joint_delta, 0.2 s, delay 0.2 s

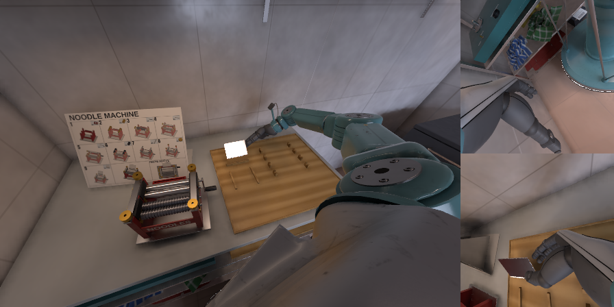R joints 50 70 -60 54 139 -64 29, 490 -474 888, 9 95 -29, 61 -28 -74, 29, tips 15 25 124, 21 68 125, 5 69 125. L joints -55 20 0 110 0 -35 1, 25 337 610, -38 27 -89, -88 21 43, 96, tips 15 12 123, 21 -106 124, 4 -106 125. Torso joints 299. Base. Head -41 45. Camera 133 -54 1357, 54 -47 -70, -66 -75 0

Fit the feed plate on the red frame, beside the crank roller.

R472509498591493574540501t500500500i500500500m500500500 Lt500500500 B500500500 E501500
